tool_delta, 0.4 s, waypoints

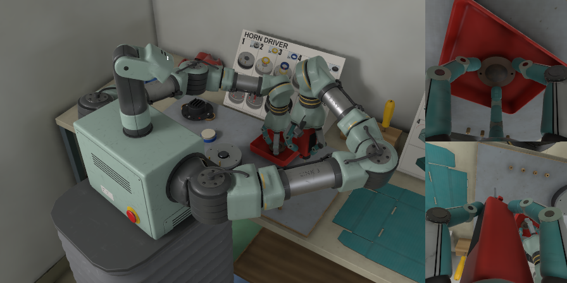R 214 933 1072, -1 100 0, -57 0 82, 41, tips 0 -28 144, 26 13 145, -25 13 145. L 167 1153 1334, 0 100 0, 95 0 31, 52, tips 0 34 146, 29 -17 146, -30 -17 146. Base. Camera 1986, -3 64 76, 100 5 0

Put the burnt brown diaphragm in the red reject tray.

R500500500500500500486t500524489i467482479m534483479 L500500500500500500508t500504500i504498500m496498500 B500500499
